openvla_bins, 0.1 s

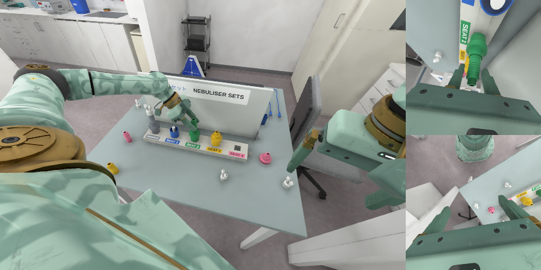R 217 80 260, 0 67 75, -85 -40 35, 110. L -35 -45 647, 60 63 50, 23 -73 65, 40. Base. Head 39 48. Camera 577, 0 -67 -74

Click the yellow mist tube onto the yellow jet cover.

128 128 128 128 128 128 255 128 126 125 128 128 128 92 128 128 128 128 128
